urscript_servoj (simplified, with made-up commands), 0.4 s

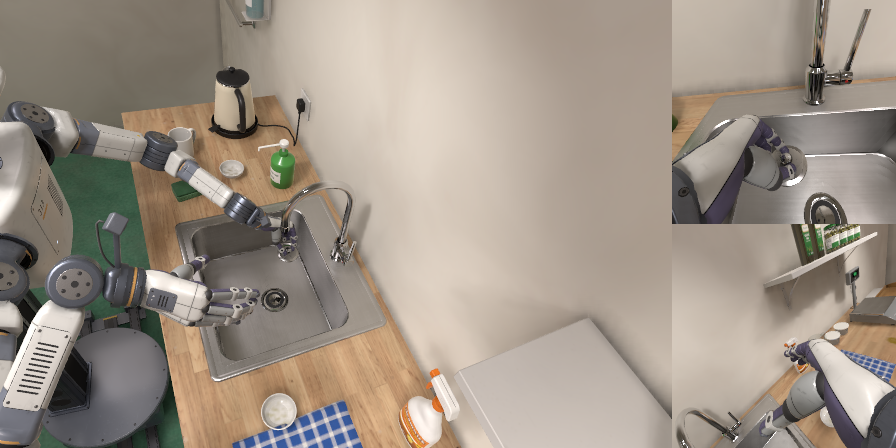R joints 53 86 -9 135 -115 80 -62, 472 -333 1387, 72 48 -50, 59 -80 8, 96, tips 15 -12 123, 21 106 124, 4 106 125, -13 107 122, -28 104 102. L joints 53 21 -70 78 19 -57 98, 684 39 911, 21 -44 -88, -91 -42 0, 7, tips 15 -32 124, 15 -62 125, 7 -45 63, -10 -43 56, -22 -42 51. Torso joints 791. Base. Camera 454 -742 2032, 28 58 -76, 95 -27 14
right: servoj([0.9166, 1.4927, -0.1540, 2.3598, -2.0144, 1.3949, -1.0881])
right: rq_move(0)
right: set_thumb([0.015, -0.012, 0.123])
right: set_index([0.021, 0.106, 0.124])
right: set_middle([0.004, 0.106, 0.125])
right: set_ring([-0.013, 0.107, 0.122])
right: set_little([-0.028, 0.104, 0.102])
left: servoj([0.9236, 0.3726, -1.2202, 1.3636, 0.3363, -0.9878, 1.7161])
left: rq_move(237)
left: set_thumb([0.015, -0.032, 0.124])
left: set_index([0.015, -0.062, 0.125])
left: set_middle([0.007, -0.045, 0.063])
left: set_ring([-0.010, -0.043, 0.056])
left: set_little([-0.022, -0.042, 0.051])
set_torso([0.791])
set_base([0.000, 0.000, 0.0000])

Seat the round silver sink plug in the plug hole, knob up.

right: servoj([0.9129, 1.4974, -0.1528, 2.3625, -2.0141, 1.3908, -1.0845])
left: servoj([0.8961, 0.2590, -1.2896, 1.1820, 0.3192, -0.8086, 1.6639])
left: rq_move(255)
left: set_thumb([0.016, -0.044, 0.121])
left: set_index([0.017, -0.050, 0.122])
left: set_middle([0.007, -0.045, 0.062])
left: set_ring([-0.011, -0.042, 0.056])
left: set_little([-0.021, -0.041, 0.051])
set_base([0.000, 0.000, -0.0001])
